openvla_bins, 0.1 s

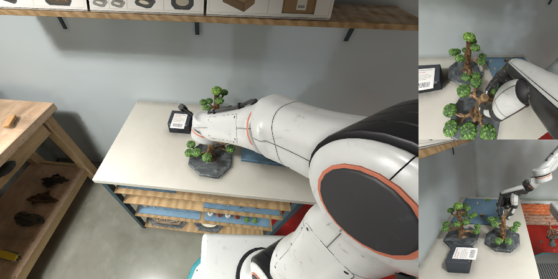R 12 -15 805, -24 42 87, 69 -56 46, 19, tips 21 38 177, 22 95 178, 9 62 105, -14 58 93, -31 56 84. Base. Camera 786, 0 -65 -76

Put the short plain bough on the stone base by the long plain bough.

139 125 121 126 130 127 40 128 128 128 128 128 128 128 128 128 128 128 128 128 128 128 128 128 128
